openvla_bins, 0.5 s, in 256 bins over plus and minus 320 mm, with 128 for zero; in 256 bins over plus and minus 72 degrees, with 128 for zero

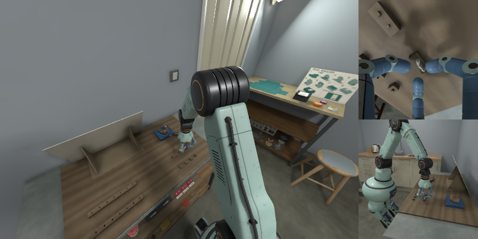R 36 180 769, 0 80 61, 42 -55 72, 26, tips 0 -21 133, 18 11 133, -18 10 133. Base. Camera 650, 0 -79 -61

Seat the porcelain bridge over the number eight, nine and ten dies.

128 131 130 128 128 128 47 128 128 128 128 128 128 128 128 128 128 128 128
